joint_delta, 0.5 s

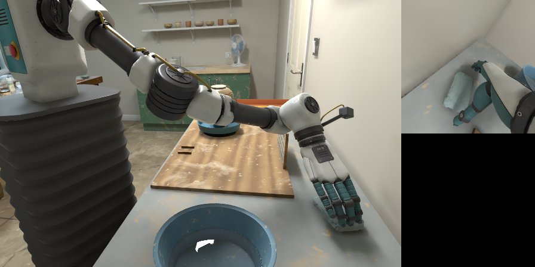R joints -2 58 57 23 -79 125, 217 -784 44, 13 -16 -98, -75 -66 1, 96, tips 15 -27 114, 21 121 114, 4 121 116, -12 122 112, -28 118 91. Torso joints 449. Base. Camera -349 -854 412, 72 59 -36, 62 -79 -5

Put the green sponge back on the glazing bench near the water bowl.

R304685655724486614500t501499499i500500500m500500500r500500500l500500500 B500500500
